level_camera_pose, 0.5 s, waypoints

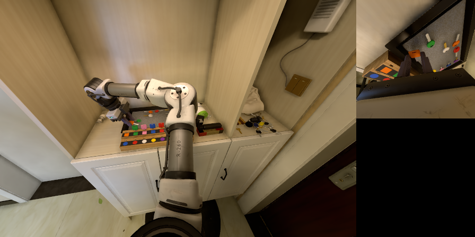R -253 403 490, 32 93 19, 13 -25 96, 26. Base. Head -12 38. Camera 457, 0 61 79, 100 0 0
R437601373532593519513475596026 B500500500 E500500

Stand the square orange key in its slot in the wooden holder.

R437594365502591542556464575000
